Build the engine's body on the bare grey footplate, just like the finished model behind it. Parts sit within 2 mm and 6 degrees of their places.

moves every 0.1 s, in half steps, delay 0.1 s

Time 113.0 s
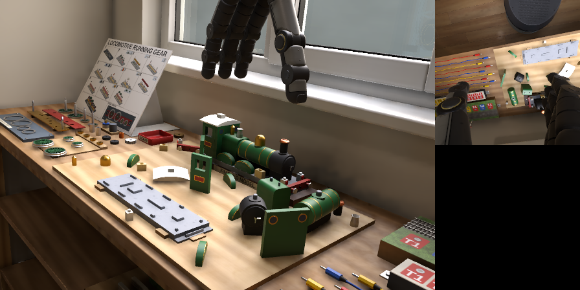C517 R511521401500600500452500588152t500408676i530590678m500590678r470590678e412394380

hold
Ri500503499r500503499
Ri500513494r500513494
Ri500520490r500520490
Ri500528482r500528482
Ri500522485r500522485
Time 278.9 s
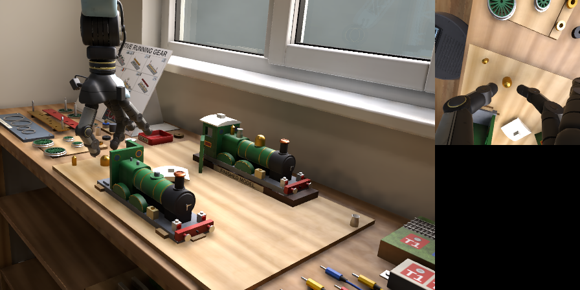C517 R432583499501600503553497585039t500468676i530625657m500530678r470625657e434416434

R500508498
R500516498
R500522500500498500500
R500522502
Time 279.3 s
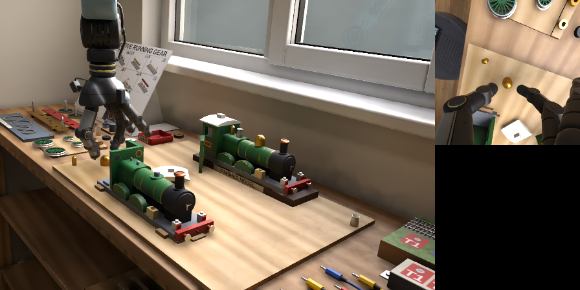C517 R432585498501600503553497585039t500468676i530625657m500530678r470625657e434416435

R500524500
R500522500t500501500m500499500
R500516500t500505500m500495500
R500510500t500508500m500492500
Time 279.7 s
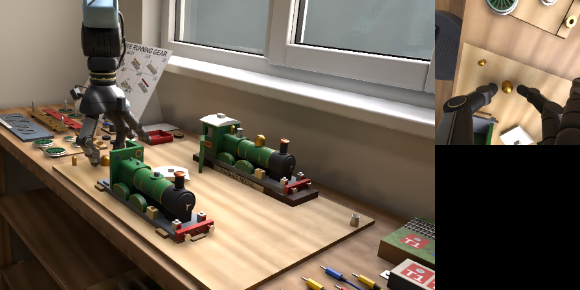C517 R432590499501600503552497585036t500469676i530625657m500529678r470625657e435419439

Rt500506500m500495500
Rt500504500m500495500
Rt500504500m500496500
Rt500501500
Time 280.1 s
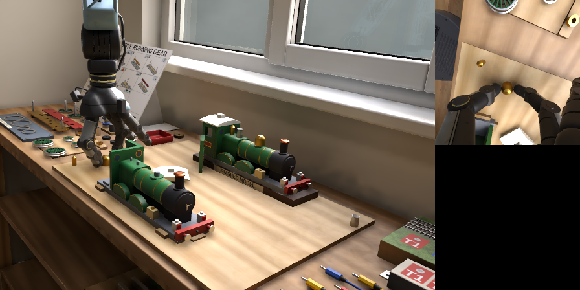C517 R432590499501600503552497585024t500475676i530625657m500522678r470625657e435420440

Rt500506498i500497502m500491497r500497502
Rt500511497i500494505m500484494r500494505
R500494500t500512496i500493506m500482493r500493506
R500484498t500512496i500492506r500492506
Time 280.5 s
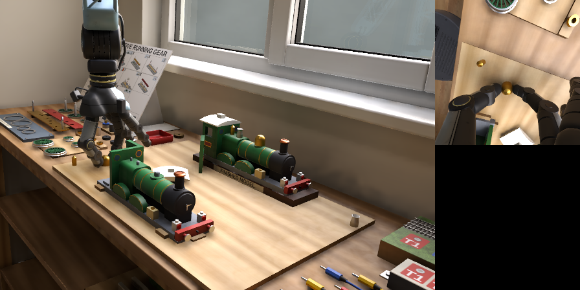C517 R432590499501600503552497585019t500477675i530620661m500520677r470620661e435420440

R504460492i500492506r500492506e498478462
R510438482i500492506m500484494r500492506e493464440
R526420462500496500500t500510497i500492505m500485495r500492505e471446426
R539416440500492500500i500492505m500486495r500492505e447434422
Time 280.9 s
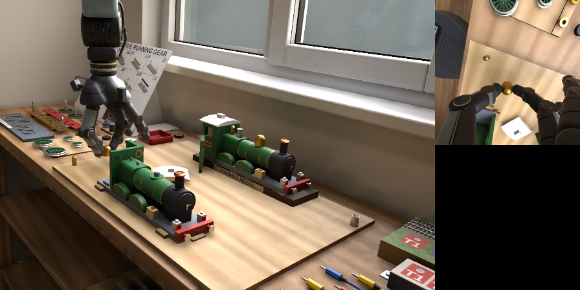C517 R433581496501600503552497585019t500477675i530612667m500520677r470612667e434415433

R553414420500490500500i500492505r500492505e433428415
R561418407500490502500t500509497i500492505m500487495r500492505e429434417
R569432397500490502500i500492504r500493504e431444427
R571450395500488500500t500508498i500496502r500496502e440458441
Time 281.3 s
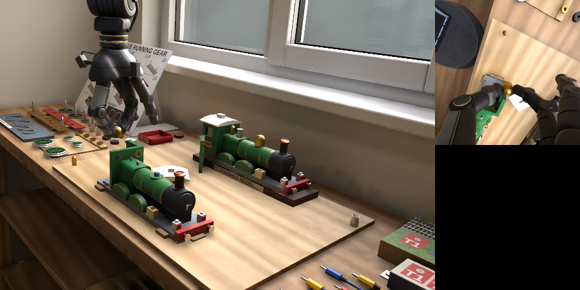C517 R444565480501600504546496589019t500477675i530602673m500520678r470602673e422402417

R575472393500488500500i500497501m500488496e468476446
R575490391500488500500i500497501r500498501
R575506393500488500500t500508497
R569518399500488500500i500497501m500489496r500498501
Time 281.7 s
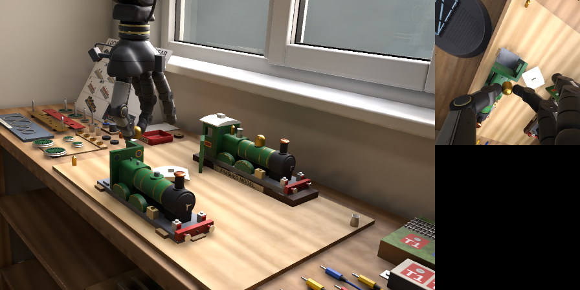C517 R460560458501600505538495592020t500477676i530596676m500520678r470599675e414396404

R559532415498490498500t500507498m500490497
R547542432498492498500
R528536460r500499500
R516524478t500506498
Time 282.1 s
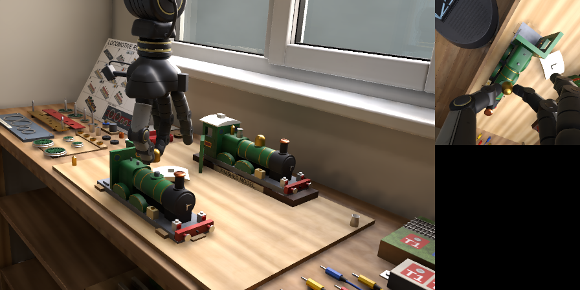C517 R470566442501600505532495595020t500477676i530594676m500520678r470597676e422399396

Rm500491497r500499500
Rr500498500
hold
Rt500505498m500492497
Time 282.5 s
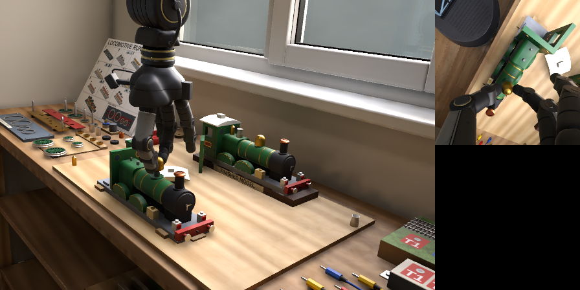C517 R472568441501600505532495595020t500477676i530594676m500520678r470594676e425401395

hold
R500502500502500500500
R500508498
R500512498502500500500t500507498m500490497
R500514498502498500500m500489496
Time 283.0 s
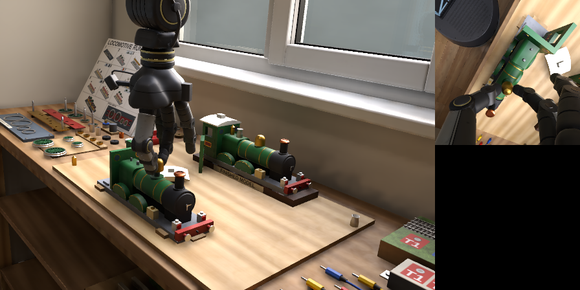C517 R472570440501600506532494595020t500477676i530594676m500520678r470594676e426401395

R500512500t500508497
R500510500
R500506500
R500502500
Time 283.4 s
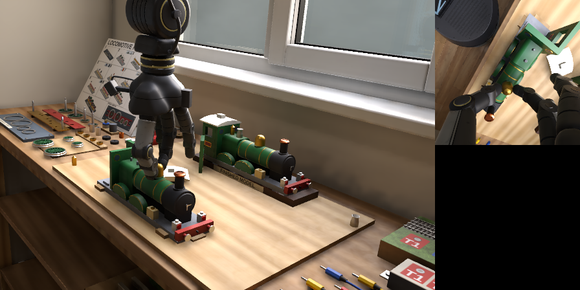C517 R472572440501600506531494595020t500477675i530594676m500520678r470594676e428402395

Rm500488496
hold
hold
R500502500t500504499m500493498
R500504500t500501500m500499500
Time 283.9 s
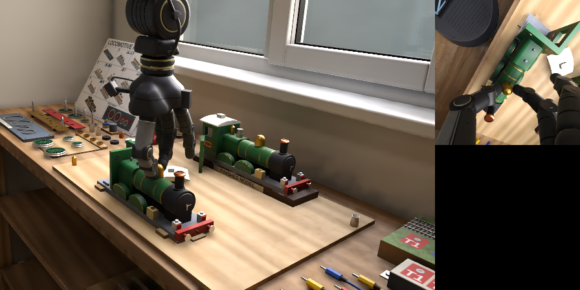C517 R472572440501600506531494595020t500477675i530594676m500520678r470594676e428402395

Rt500499500m500501500
hold
Rt500499500m500500499
Rt500498500m500501500
Rt500495500i500502499m500505500r500502499
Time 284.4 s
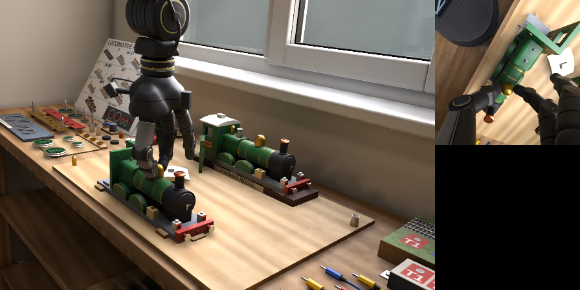C517 R472572440501600506531494595023t500476676i530594676m500522678r470594676e428403396

Rt500493500i500515492m500507500r500516492
Rt500495500i500517491m500505500r500520489
Ri500517490
Ri500515490r500516489
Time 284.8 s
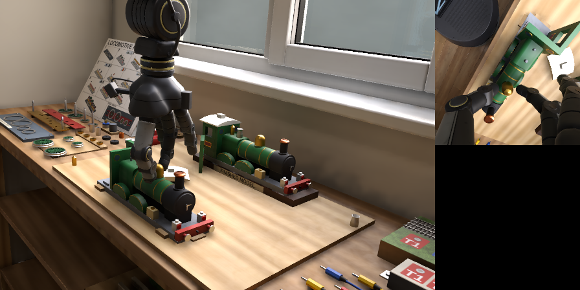C517 R472572440501600506531494595035t500470676i530610668m500528678r470612667e428403396

R500494500i500513490r500511492
R504486500500498500500i500510492r500509493
R516470498500490500500t500503500i500506495m500497500r500504496
R538452496500476500500t500503499i500502499m500495499r500501499
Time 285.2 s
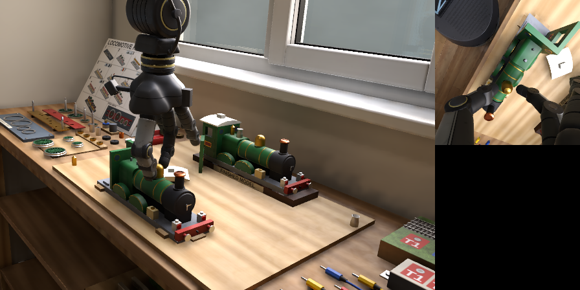C517 R472571441502600506530494595035t500469676i530623659m500528678r470623658e428402395

R568450497500456500500t500501500i500501499m500499500r500501499
R600466497500436500500t500501500m500498500
R624486495500422502500t500505499i500498501m500492498r500501499
R636496495500414502500t500500501i500503498m500499500r500502498e595572435
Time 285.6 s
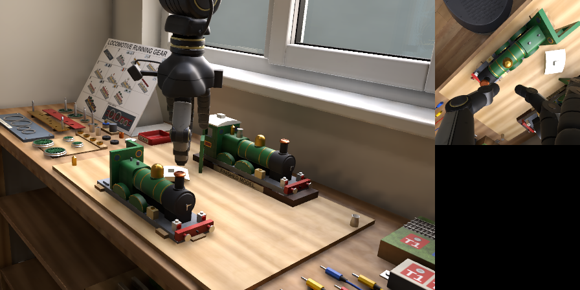C517 R491562440499600506489494599028t500472675i530621660m500524677r470622659e434406384

R638498493500412500500t500500501i500503497m500502501r500503497e595580439
R636500495500412498500i500503497e588586447
R634502495500414498500i500505496
R630504497500416498500m500501500
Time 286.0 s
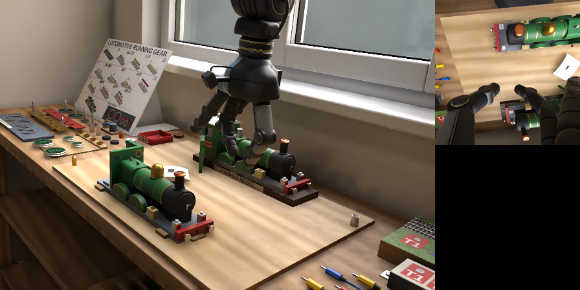C517 R515562439496600505440494579030t500472676i530619662m500525678r470622660e448419374

R628510497500418498500i500505496r500504496
R624526497500420498500i500504496
R622540497500422498500i500502498
R618556497502424498500i500501499r500504496
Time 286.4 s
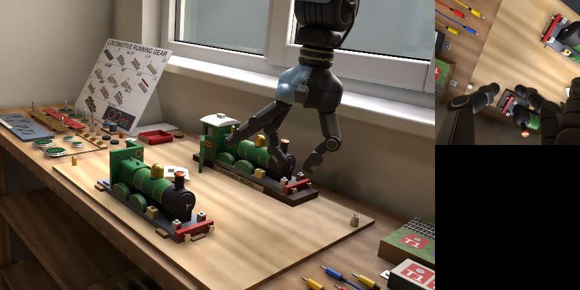C517 R540565437494600502406493534030t500472676i530624657m500525678r470622660e464439370

R614566499502426496500
R604572499500432496500
R592568503500440496500
R570554505500456496500
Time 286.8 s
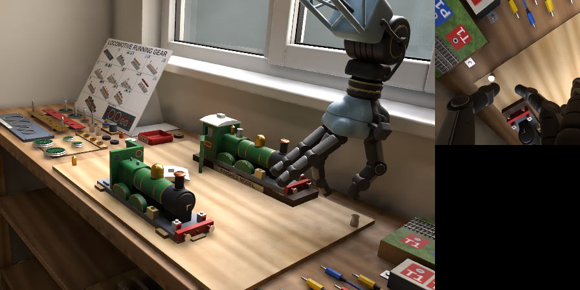C517 R564580436493600500402493481030t500472676i530625657m500525678r470622660e480468375

R542534502500474496500
R518514502500488496500
hold
hold
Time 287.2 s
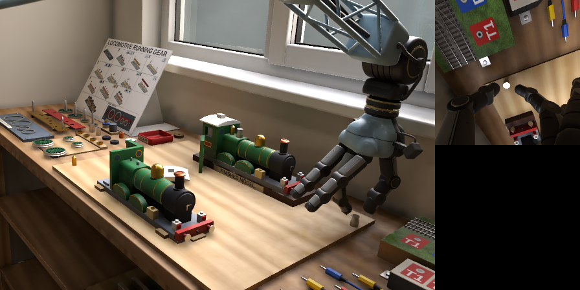C517 R570584436495600499405495468030t500472676i530625657m500525678r470622660e482475378

hold
hold
hold
hold
R500506502
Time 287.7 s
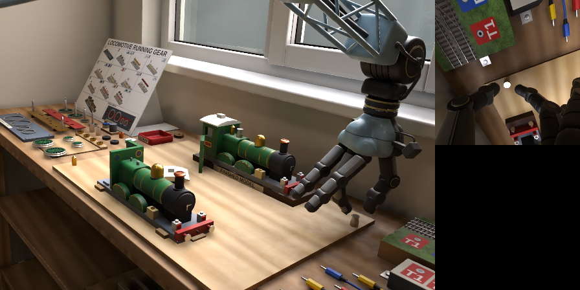C517 R570584436495600499405495469030t500472676i530625657m500525678r470622660e482474378

R500512502
R500518502
R500520500
R500520500e504516496
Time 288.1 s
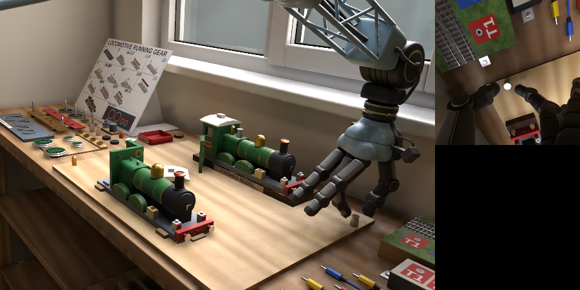C517 R570587436495600499405495469030t500472676i530625657m500525678r470622660e483476378

R500518500t500503500m500498500r500503497
R500512500t500506500m500495500
R500508500
Rt500506500m500495500
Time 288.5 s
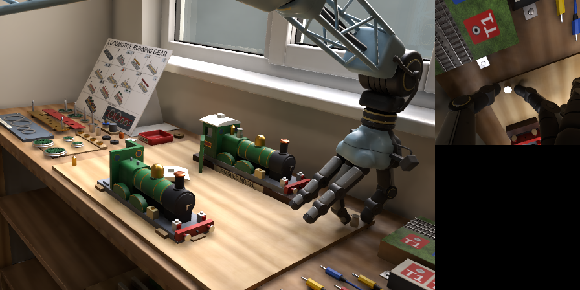C517 R570590436495600499405495469022t500476676i530625657m500522678r470621660e483478378

Rt500506500m500495500
Rm500495500
Rt500503499i500499501m500496499
Rt500507497i500496504m500491496r500501499
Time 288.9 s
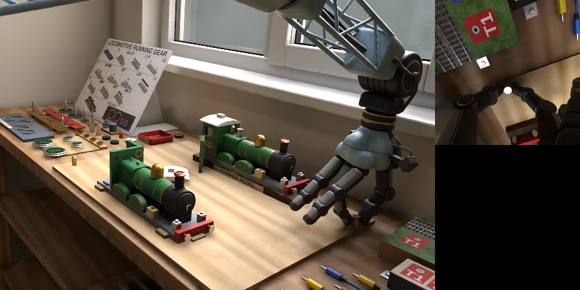C517 R570590436495600499405495469013t500481676i530625657m500518678r470621660e483478378

R498500500t500510496i500493506m500486494r500497503
R494494500t500509497i500493506m500488496r500493505
R486482502i500492506m500487495r500492506
R464458506500502500500t500509497i500492506m500486495r500492506
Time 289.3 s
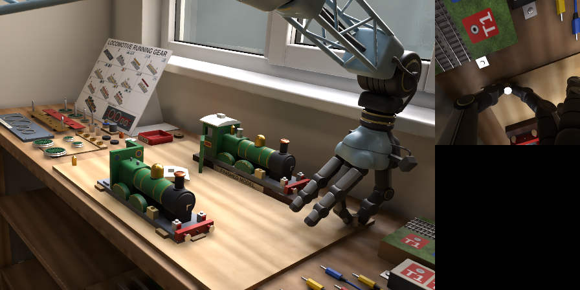C517 R569590436495600499405495469011t500482676i530618663m500516677r470615665e483478377

R438434509i500492506r500492505
R408416513500504502500t500508497i500492505m500487495r500493504
R386412517500504502500i500492505m500488496r500497502e448390462
R370422519500504502500t500507497m500489496r500494503e442392464
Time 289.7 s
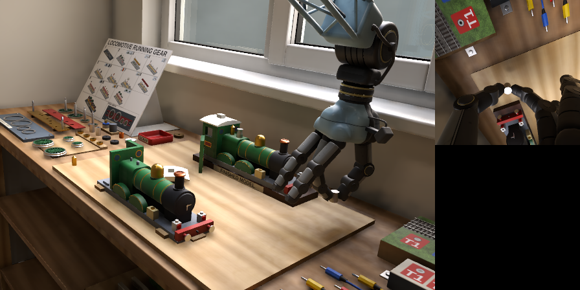C517 R556577439495600499405496471010t500482676i530608670m500516677r470606671e478464373

R366438519500504502500i500493504e442400470
R364462519r500496502e446416480
R366484521500504504500m500489496r500496502e452428488
R364498521500504504500i500497501r500496502e456438496
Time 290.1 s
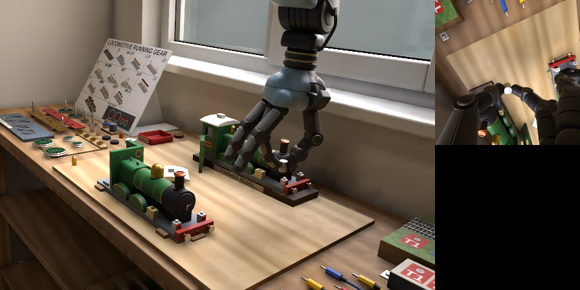C517 R526566443496600499404496473011t500483675i530601674m500516678r470601674e464439367

R366498521500504502500e456440500
R364498521500504502500i500497501r500497501
R364498523500504502500i500496501r500497501
R366500521500504504500
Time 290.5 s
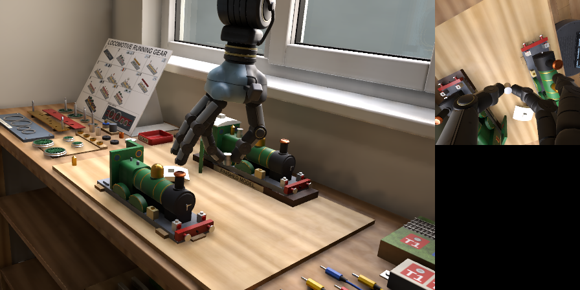C517 R499565447496600499403496476011t500483675i530597675m500516678r470596676e454427368

R366500521500504502500
R368500521502504502500
R374500521502504502500
R394504517e472472522
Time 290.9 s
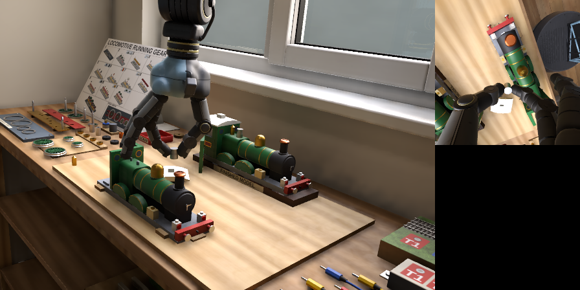C517 R476565451496600500402496479011t500483675i530595676m500516678r470595676e447418372

R418510513500502502500e484484520
R448514510e498496514
R474514506e506502510
R492510500e508506504
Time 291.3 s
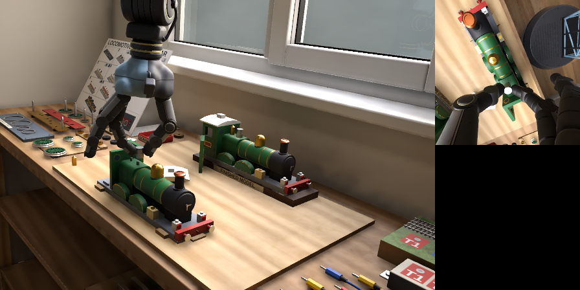C517 R461568454495600500402495480011t500483675i530595676m500516678r470595676e443414377

R498504500500500502500e504504500
R500500500
hold
hold
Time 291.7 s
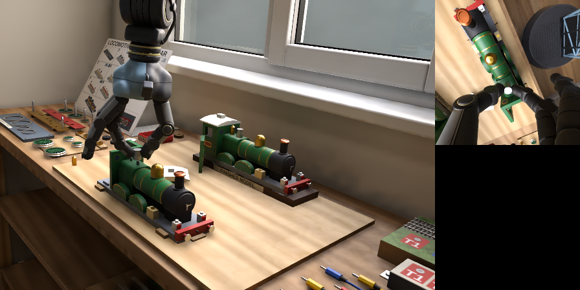C517 R460568454494600500402495480011t500483675i530595676m500516678r470595676e443414377

hold
R500500502
R500502502
R500506502498500502500
R502508502
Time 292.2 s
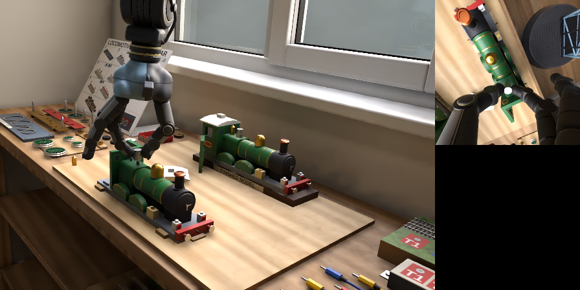C517 R460569454494600500402494480011t500483675i530595676m500516678r470595676e444415378

R502510502
R500510500
R498508500
R500506500
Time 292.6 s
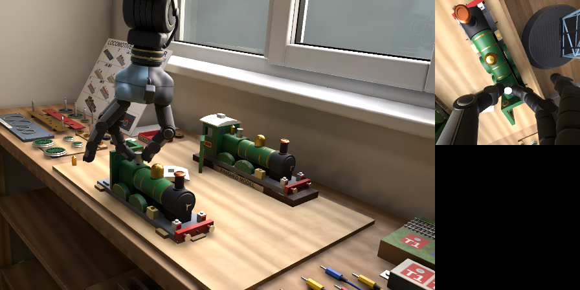C517 R461571454493600499402493480011t500483675i530595676m500517678r470595676e446416379

hold
hold
hold
R500502500t500503499m500494498
R500504500t500501500m500499500
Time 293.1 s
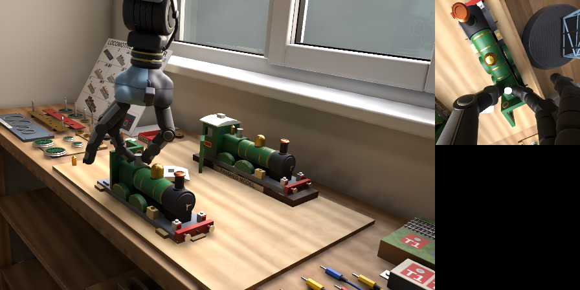C517 R461571454493600499402493480011t500483675i530595676m500517678r470595676e446416379

R500504500t500499500m500501500
hold
Rt500498500m500501500
Rt500497500i500502499r500502499
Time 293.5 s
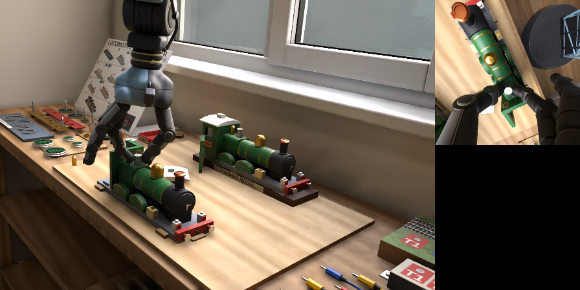C517 R461572454494600499402494480014t500482675i530595676m500519678r470595676e446416379

Rt500493500i500504498m500505499r500504498
Rt500491501i500516492m500506500r500515492
Ri500520489m500505500r500520489
Rt500497500i500516490m500502500r500519488
Rt500499500i500514490r500513490
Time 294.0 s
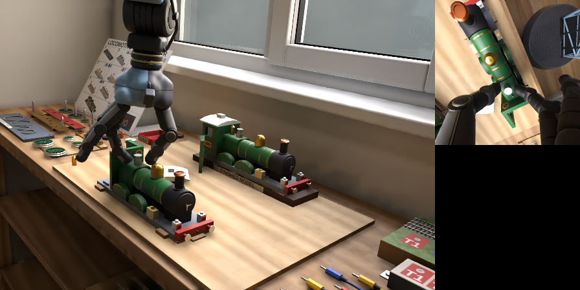C517 R461572454493600499402493480027t500474676i530613666m500524678r470615665e446417379

R500494500i500510492r500508493
R500486500i500508494r500509492
R506470508502502500500t500503500i500505496m500497500r500508493
R516454520504504500500t500502500i500502499m500498500
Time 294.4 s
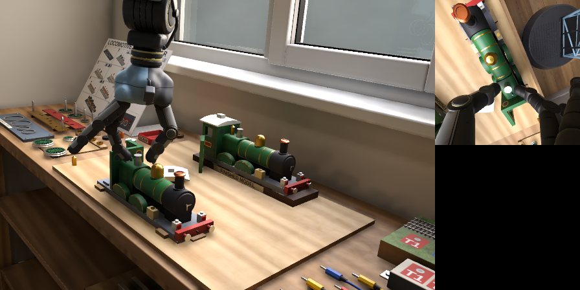C517 R461569455494600500402494481026t500474676i530624657m500524678r470621661e445415378

R532452544510506502500t500505499i500498502m500492498r500502498
R549466568518510504500t500502500i500500499m500499500r500504497
R567486591524512504500t500502499i500500499m500497499r500503497
R579496603528514504500t500507498i500498502m500492498r500501499
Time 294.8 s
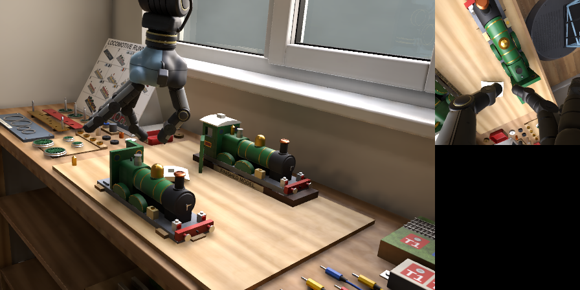C517 R470562467492599510401493486019t500477675i530622660m500519677r470623659e448418376

R581500611530514502500t500501500i500503497m500501500r500502498
R581500611532516502500t500504499i500503498m500496499r500498502
R573500601530514500500t500497501i500505496m500505502r500502498
R561500585524512500500
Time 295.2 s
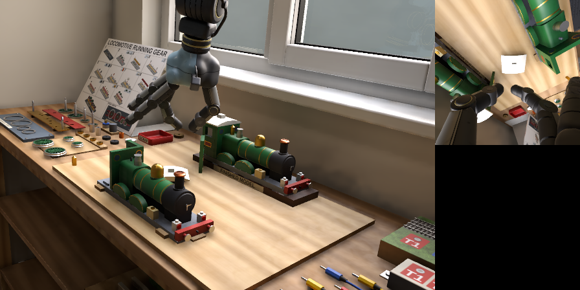C517 R484561486491596528400493494012t500480675i530622660m500516676r470623658e457428377

R543500560518508498500
R524502534512506498500r500501499
R510504514
R502508504
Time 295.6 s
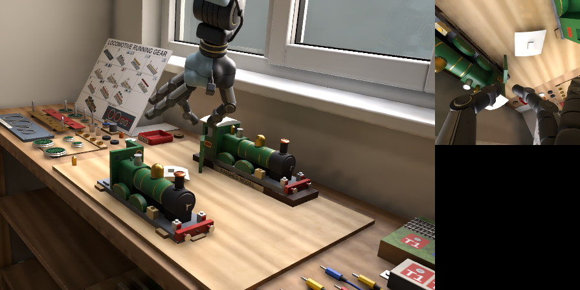C517 R492562497493592538400493499018t500478675i530623658m500520678r470625657e463436379

R502516502
R500524500
R500526500
R498522500
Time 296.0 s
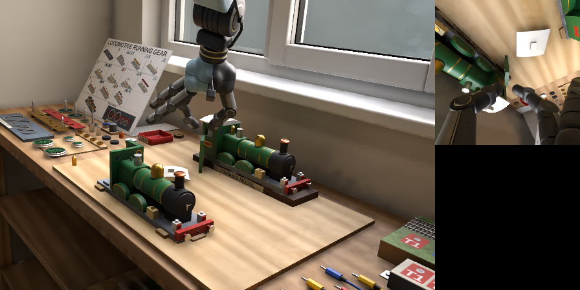C517 R492565498493592539400494499019t500478675i530623658m500520678r470625657e465437379

R500514498
hold
R500502500
hold
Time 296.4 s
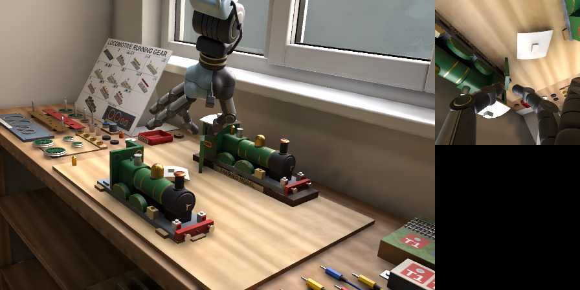C517 R492568497494592539400494499019t500478675i530623658m500520678r470625657e466439380

hold
R500512500
R500524502
R500536502
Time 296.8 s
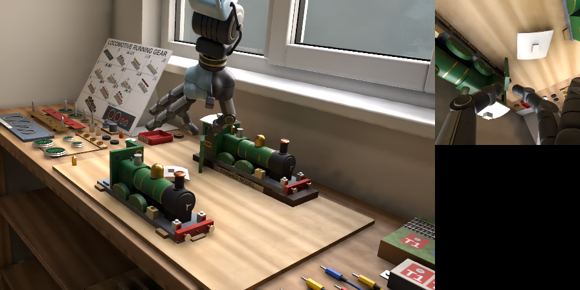C517 R492569498494592539400494499019t500478675i530623658m500520678r470625657e466439380

R500538500
R500538500
R500538500
R500536500
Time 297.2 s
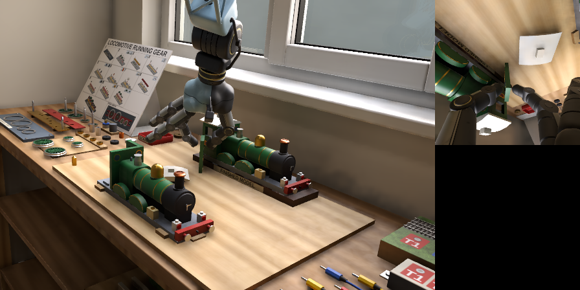C517 R492578498493592539400494499019t500478675i530623658m500520678r470625657e469443383

R500532498t500500501m500499500
R500522500t500504500m500496500
R500514500t500504500
R500506500t500505500m500496500
